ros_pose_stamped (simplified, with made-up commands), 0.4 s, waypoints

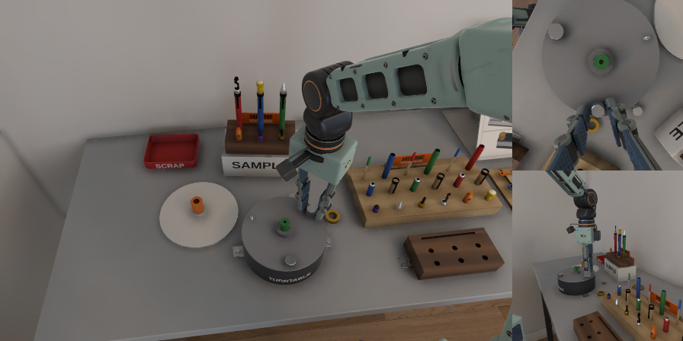R 400 -158 93, 0 0 -100, 99 13 0, 28. Base. Camera 183 225 695, 45 -47 -76, -73 -68 -2
pose: {position: {x: 0.4002, y: -0.1579, z: 0.0928}, orientation: {x: 0.658, y: 0.753, z: 0.002, w: 0.001}}
gripper: {position: 0.0279}
base: {forward: 0.0000, left: 0.0000, turn_left: 0.000}

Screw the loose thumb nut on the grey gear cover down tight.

pose: {position: {x: 0.4002, y: -0.1579, z: 0.0928}, orientation: {x: 0.536, y: 0.844, z: 0.002, w: 0.000}}
gripper: {position: 0.0149}
